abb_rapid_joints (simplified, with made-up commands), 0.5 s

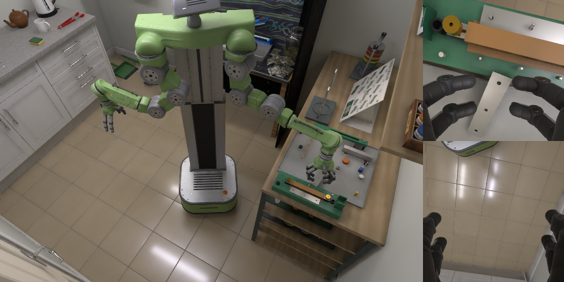R joints 101 -34 69 80 114 155 32, 22 -514 143, 0 0 -100, 95 -31 0, 126, tips 18 -74 147, 18 74 147, -18 74 147, -18 -74 147. L joints 56 5 71 11 45 -96 43, 427 588 82, 29 -6 -96, -31 -95 -4, 40, tips 18 28 131, 18 -28 131, -18 -28 131, -18 28 131. Torso joints 787. Base. Camera 1136 77 1341, -62 -2 -79, 2 100 -4
T_ROB_R: MoveAbsJ [100.7,-34.4,69.3,80.2,114.4,154.6,31.5], v10, fine, tool0;
T_ROB_R: g_MoveTo 126.1;
T_ROB_R: Set_thumb [18.4,-73.9,146.7];
T_ROB_R: Set_index [18.4,73.7,146.7];
T_ROB_R: Set_middle [-18.4,73.7,146.7];
T_ROB_R: Set_ring [-18.4,-73.7,146.7];
T_ROB_L: MoveAbsJ [55.9,5.0,70.5,10.8,45.0,-95.7,42.5], v10, fine, tool0;
T_ROB_L: g_MoveTo 39.8;
T_ROB_L: Set_thumb [18.2,28.0,130.7];
T_ROB_L: Set_index [18.4,-27.8,130.9];
T_ROB_L: Set_middle [-18.4,-27.7,130.6];
T_ROB_L: Set_ring [-18.4,27.8,130.5];
Set_torso [787.1];
Set_base [0.0,0.0,0.0];

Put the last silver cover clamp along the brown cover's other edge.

T_ROB_R: Set_ring [-18.4,-73.6,146.7];
T_ROB_L: MoveAbsJ [58.4,13.6,60.3,9.4,50.1,-100.5,21.1], v100, fine, tool0;
T_ROB_L: g_MoveTo 40.1;
T_ROB_L: Set_thumb [18.2,28.2,130.7];
T_ROB_L: Set_index [18.4,-28.0,130.8];
T_ROB_L: Set_middle [-18.4,-27.9,130.5];
T_ROB_L: Set_ring [-18.4,27.9,130.4];
Set_base [0.1,-0.1,0.0];
